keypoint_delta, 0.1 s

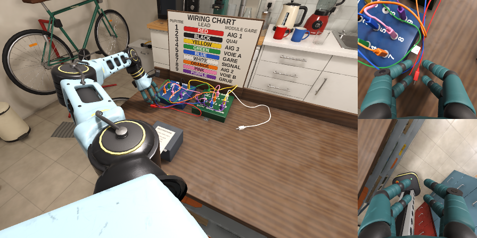R 431 339 -205, 0 100 0, 18 0 -98, 25, tips 19 -20 131, 19 20 131, -19 20 131, -19 -20 131. L -118 477 648, 41 91 0, -1 0 -100, 18, tips 19 17 131, 19 -17 131, -19 -17 131, -19 17 131. Base. Head 66 44. Camera 534, 0 69 72, 100 0 0

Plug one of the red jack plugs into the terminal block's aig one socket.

R500500501501500495499500503t500500500i500501500m500500500r500500500 L503521500499500496499500505t500500500i500500500m500500500r500500500 B500500500 E499500
